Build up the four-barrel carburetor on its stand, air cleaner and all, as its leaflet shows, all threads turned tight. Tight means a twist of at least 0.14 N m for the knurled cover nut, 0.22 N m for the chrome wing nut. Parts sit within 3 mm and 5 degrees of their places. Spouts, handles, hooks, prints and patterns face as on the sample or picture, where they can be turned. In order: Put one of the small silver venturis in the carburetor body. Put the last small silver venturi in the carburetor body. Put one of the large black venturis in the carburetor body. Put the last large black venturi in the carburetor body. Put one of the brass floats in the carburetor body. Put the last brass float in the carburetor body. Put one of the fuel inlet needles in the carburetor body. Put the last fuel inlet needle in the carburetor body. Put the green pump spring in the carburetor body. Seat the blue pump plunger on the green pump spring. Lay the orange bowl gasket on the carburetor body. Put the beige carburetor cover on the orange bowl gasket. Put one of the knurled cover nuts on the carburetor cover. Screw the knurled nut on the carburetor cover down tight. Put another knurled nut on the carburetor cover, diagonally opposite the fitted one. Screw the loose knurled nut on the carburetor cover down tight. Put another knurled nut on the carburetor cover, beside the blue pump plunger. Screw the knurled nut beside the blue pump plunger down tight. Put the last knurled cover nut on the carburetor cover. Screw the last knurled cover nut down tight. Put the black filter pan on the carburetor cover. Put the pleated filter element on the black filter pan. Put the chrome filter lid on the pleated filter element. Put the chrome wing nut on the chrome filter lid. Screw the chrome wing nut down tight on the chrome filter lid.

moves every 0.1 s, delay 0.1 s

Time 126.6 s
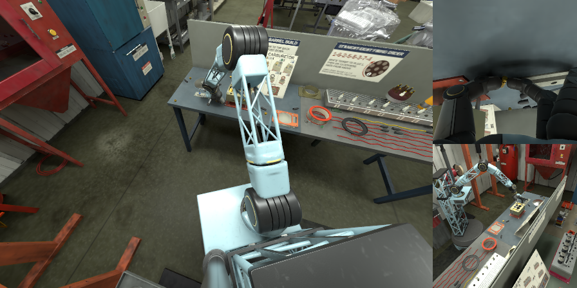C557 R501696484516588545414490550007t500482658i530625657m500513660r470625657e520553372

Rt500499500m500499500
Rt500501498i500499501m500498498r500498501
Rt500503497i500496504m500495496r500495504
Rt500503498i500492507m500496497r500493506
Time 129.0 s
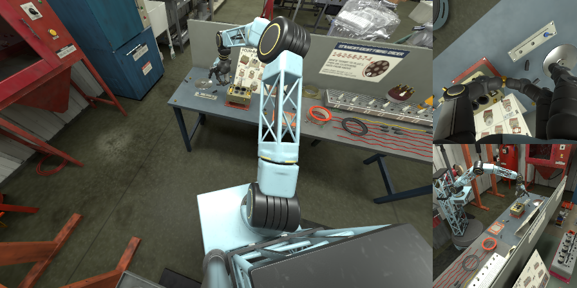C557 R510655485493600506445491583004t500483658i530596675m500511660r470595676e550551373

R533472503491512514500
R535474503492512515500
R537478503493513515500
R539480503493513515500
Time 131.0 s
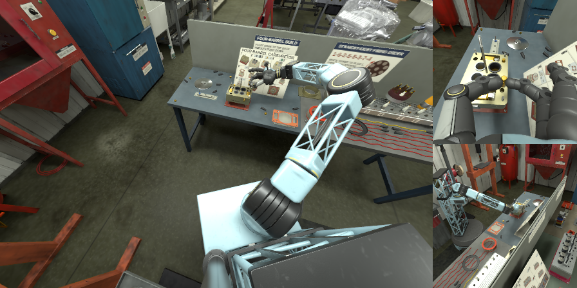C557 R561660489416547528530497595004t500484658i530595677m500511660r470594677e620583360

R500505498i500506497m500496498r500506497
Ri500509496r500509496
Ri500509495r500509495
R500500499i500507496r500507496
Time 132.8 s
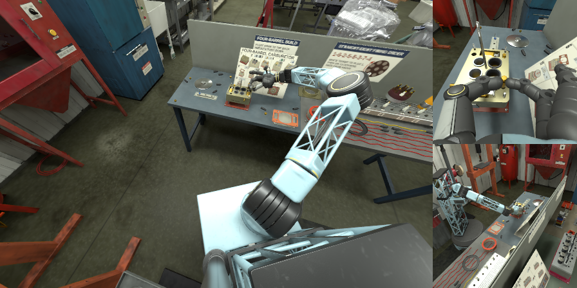C557 R561665489416547528530497595004t500484658i530606671m500511660r470606671e621586360

R500506499
R500506499
R501506499
R501506499
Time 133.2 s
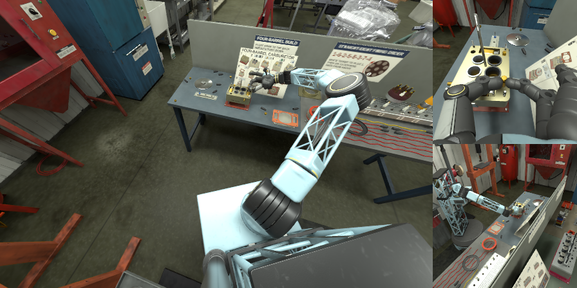C557 R561667489416547528530497595004t500484658i530607670m500511660r470607670e621587361

R500504498
R500502498
hold
hold
Rt500502499
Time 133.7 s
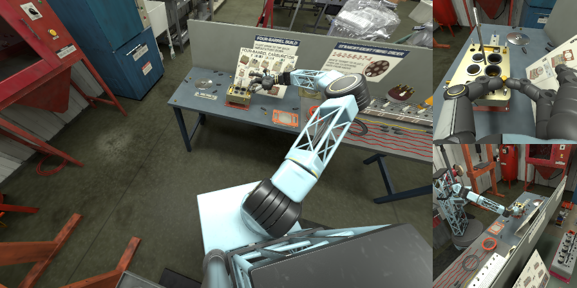C557 R561668489416547528530497595004t500484658i530607670m500511660r470607670e621588361

Rt500501499m500498499
Rt500499500m500501500
hold
Rt500499500m500502500
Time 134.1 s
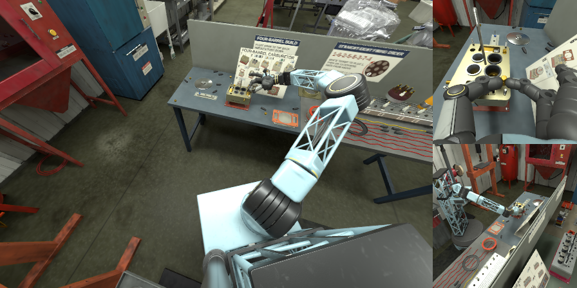C557 R561668489416547528530497595005t500483658i530607670m500511660r470607670e621588361

Rt500497500i500506496m500505500r500506496
Rt500495500i500511493m500507500r500511492
Rt500496500i500514491r500513490
Rt500498500i500512492r500511492
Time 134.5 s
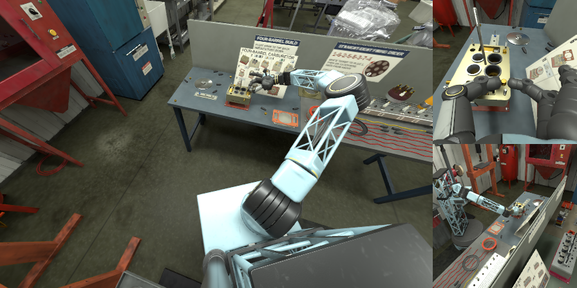C557 R561668489416547528530497595013t500480658i530614665m500516660r470614665e621588361

Ri500507494r500508494
Ri500503497
Ri500504497
hold
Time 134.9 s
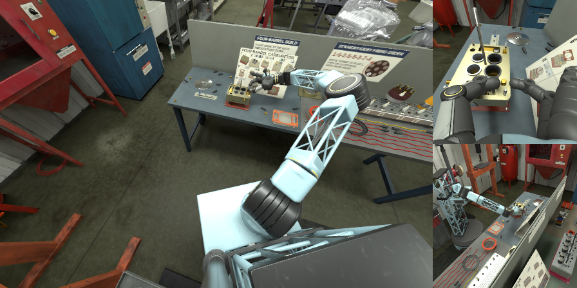C557 R561668489416547528530497595017t500479658i530621661m500519661r470624658e621588361

Rr500501499
Ri500502498
hold
hold
R500496499
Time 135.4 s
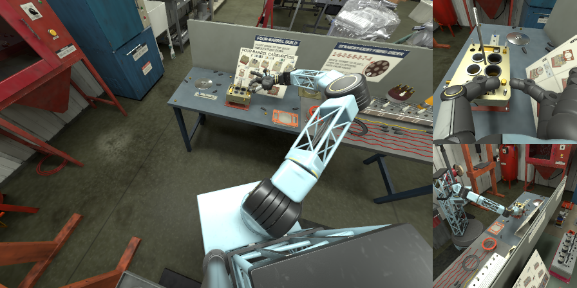C557 R561668489416547528530497595017t500479658i530625656m500519661r470623658e621588361

R500491499r500502498
R500490499
R501493499
R501497499
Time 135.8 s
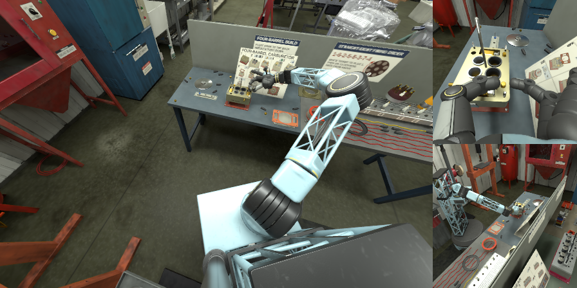C557 R561665489416547528530497595017t500479658i530625656m500519661r470623659e621586361

R500498499
hold
hold
hold
Rt500492508m500508507
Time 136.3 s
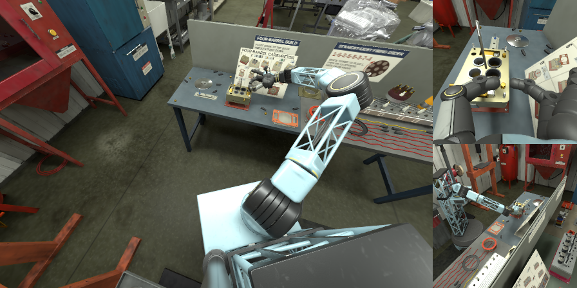C557 R561665489416547528530497595017t500479658i530625656m500519661r470623659e621586361

Rt500473518m500530518
Rt500447520m500549519
Rt500439512m500557511
Rm500541502
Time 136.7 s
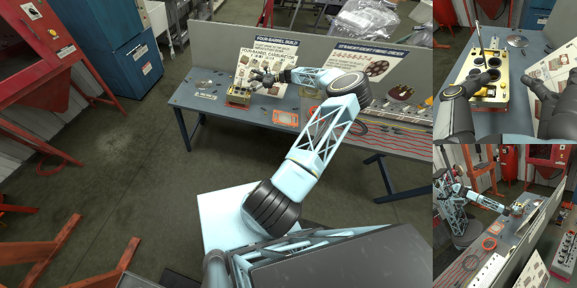C557 R561665489416547528530497595083t500447678i530625656m500554680r470623659e621586361

Rm500527497
Rt500487496
hold
R501499498
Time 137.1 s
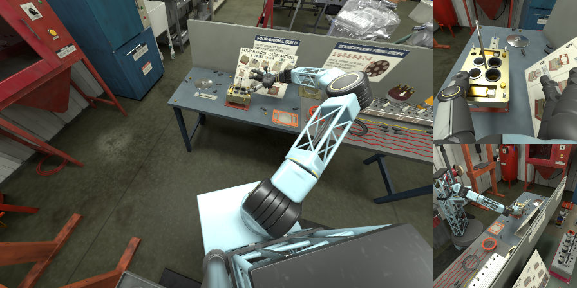C557 R561665489416547528530497595152t500410677i530625656m500590678r470623659e621586361

R501493498
R503486497
R512480491500504498500
R524480484499507495500t500502500m500499500r500502498
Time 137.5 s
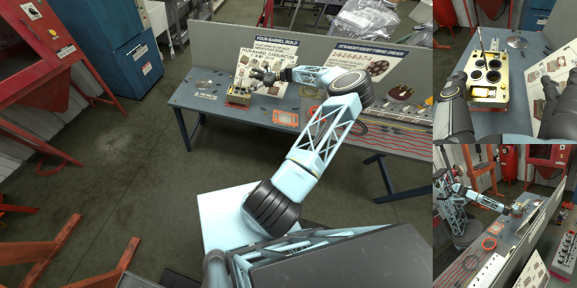C557 R561661488416547528530497595152t500408676i530625656m500590678r470623659e621584360

R537484475497511491500t500506500m500495500
R544493470495513489500t500509500m500492500
R548500467494515488500t500510500m500490500
R550504467494515488500t500511500m500490500
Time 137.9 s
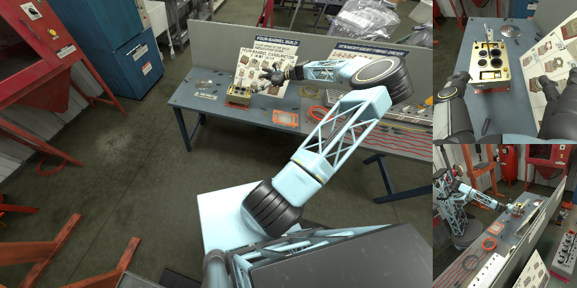C557 R577656479428558539545497589145t500415676i530625656m500583679r470622659e623567347

R550505468493514489500t500509500m500489500
R549506469492514489500t500507500m500489500
R549507469492514489500t500506500m500490500
R548507469492515489500t500506500m500490500
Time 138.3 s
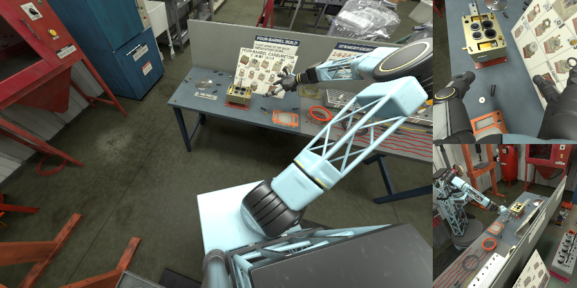C557 R597659466447572546563497578122t500425676i530625656m500570679r470622659e621551334

R549508469491515490500t500507499m500489499
R549507469490515490500t500507499m500489499
R549508470489514491500t500508500m500489500
R549507470489514491500t500508500m500489500e479488508
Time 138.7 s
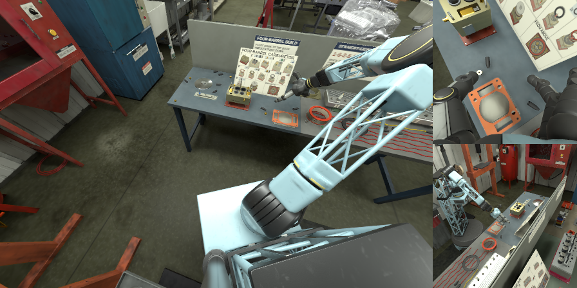C557 R618662453467583545577496563102t500432676i530625656m500558678r470622659e614539328

R549508470488514492500t500509500m500489500
R549508470488515492500t500509500m500488500
R549508471488515493500t500509500m500488500
R549508471488515493500t500509500m500488500
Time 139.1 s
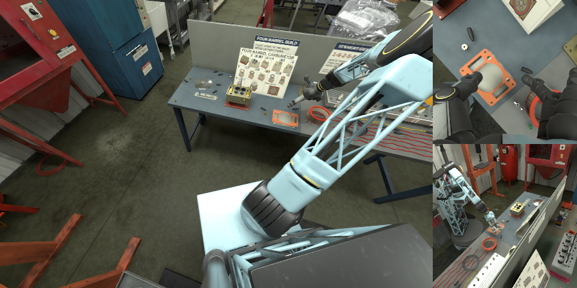C557 R638665441485592537589496546081t500441676i530625656m500545678r470622659e607534329

R550509471487515494500t500509500m500488500
R549509471487514495500t500509500m500488500
R549510472487514496500t500510500m500488500
R550510471486515496500t500511500m500489500
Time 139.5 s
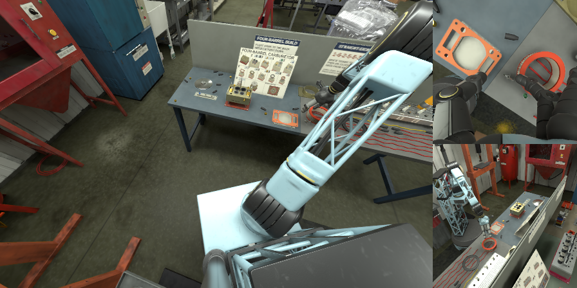C557 R659667429497597523596496528057t500451676i530625656m500531678r470622659e603534333

R548512473486515497500t500512500m500495500
R543513475487514497500t500512500m500496500
R536514479490510498500t500512500m500498500
R527514485493506499500t500513500
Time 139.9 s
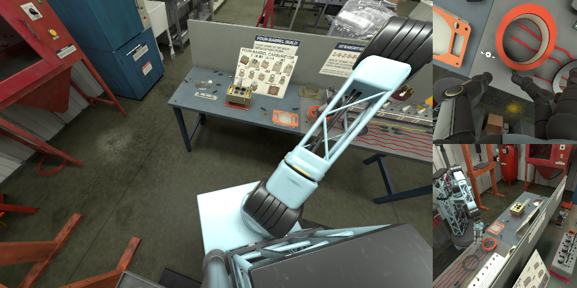C557 R679672416504600504600496507035t500465676i530625656m500523678r470622659e605543342

R516514491496503499500t500502500m500498500
R507512496t500503499i500497503m500493498r500501499
R501506498t500502500i500500501m500499500r500503497
R500502498t500506500
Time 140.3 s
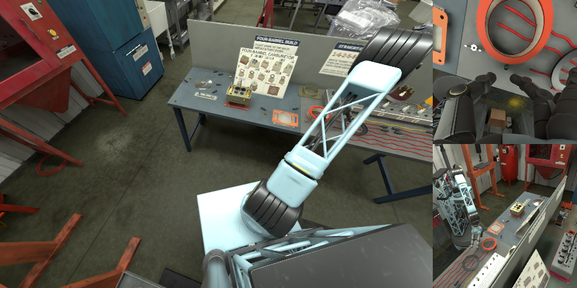C557 R683676414504600500600496504026t500470676i530624657m500519677r470621660e607547345

Rt500505500m500503501
Rt500501500m500501500
Rt500503500m500501500r500505496
Rt500502500
R501503499r500503497
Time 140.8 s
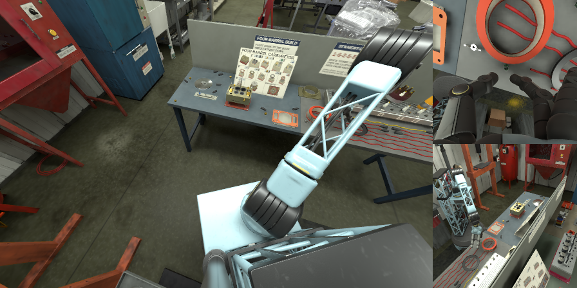C557 R683677414505600500600495504023t500474676i530624658m500521678r470622660e607547345

R502508499e505510505
R503516499
R503524499
R502528499
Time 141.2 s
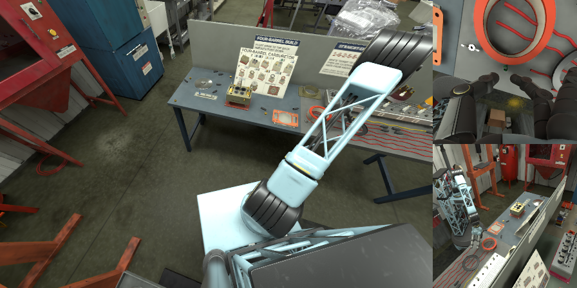C557 R684680414505600500600495504022t500476676i530624658m500521678r470625657e609550346

R501527499
R501521499
R500514499
R500507499
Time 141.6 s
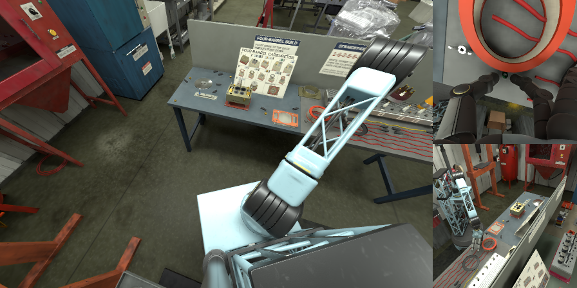C557 R684689414504600500600496504022t500476676i530624658m500521678r470625657e611554347

R500503499
hold
Rt500502500m500499500
Rt500505500m500496500
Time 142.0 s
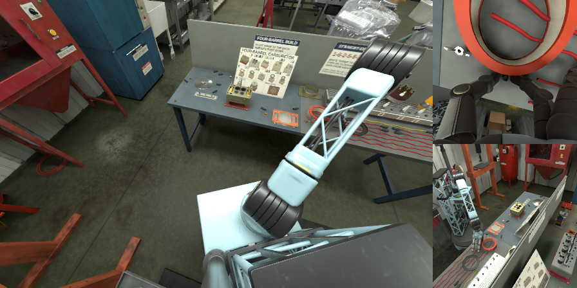C557 R684691414505600500600495504021t500476676i530624658m500521678r470625657e612554348

Rt500505500
Rt500505500m500496500
Rt500505500m500496500
Rt500505500m500496500
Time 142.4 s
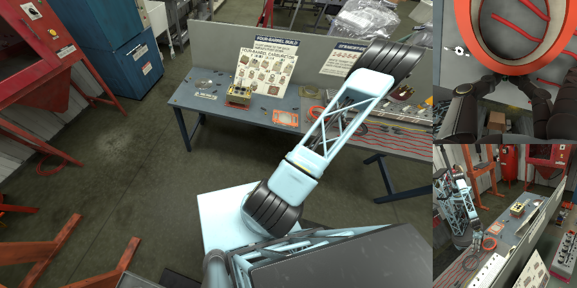C557 R684691414505600500600495504012t500481676i530624658m500517678r470625657e612554348

Rt500501500m500499500
Rt500503499i500499500m500495498r500497502
Rt500505497i500496503m500490496r500493506
Rt500507497i500492507m500488495r500493506
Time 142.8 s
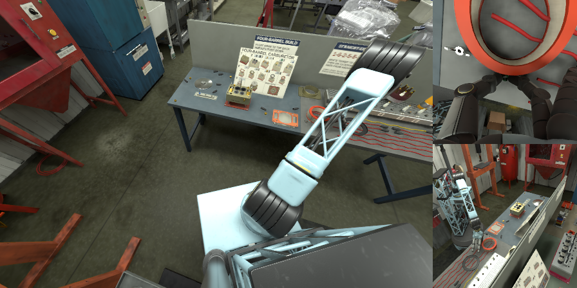C557 R684691414505600500600495504010t500483676i530620661m500516678r470622659e612554348

Ri500492506r500492506
Rt500508497i500494504r500492506
Ri500495504m500488496r500492506
Ri500493504r500492505
